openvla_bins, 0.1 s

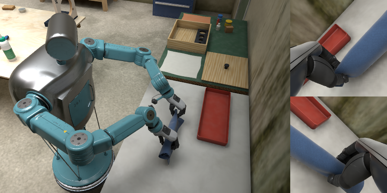R 106 223 1012, 0 69 72, 95 23 -22, 23, tips 15 26 124, 21 63 125, 4 64 126. L 167 101 1161, 1 70 72, -95 -23 23, 3, tips 16 -34 125, 21 -52 126, 5 -51 126. Base. Camera 962, 0 -70 -72

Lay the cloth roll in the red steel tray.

128 128 128 128 128 128 22 128 128 128 128 128 128 128 128 128 128 123 124 128 128 128 0 128 128 128 128 128 128 128 128 128 128 128 128
